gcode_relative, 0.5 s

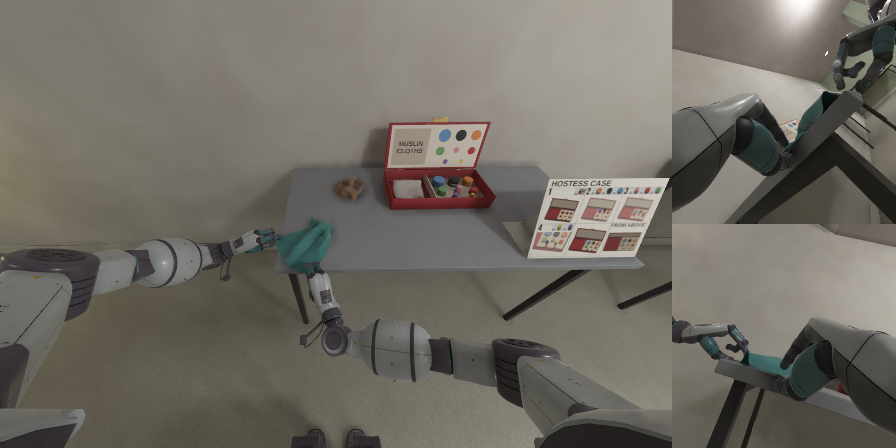R 546 97 11, 81 38 -44, 48 0 88, 7, tips 22 39 153, 24 78 155, 9 54 93. L 692 243 11, 49 -74 -46, 0 53 -85, 4, tips 22 -40 153, 24 -74 155, 9 -55 93. Base. Head 0 48. Camera 126 0 733, 67 0 -74, 0 -100 0

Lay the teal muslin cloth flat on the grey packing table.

T1 G91 G1 X-1.5 Y0.4 Z5.0 A0.0 B0.0 C0.0 S0.0
T1 M100 (thumb) -0.1 6.2 0.0
T1 M100 (index) 1.2 -7.6 0.2
T2 G91 G1 X-0.3 Y1.8 Z5.1 A0.0 B0.0 C0.0 S0.0
T2 M100 (thumb) 0.1 -6.9 0.0
T2 M100 (index) 0.8 7.5 0.2
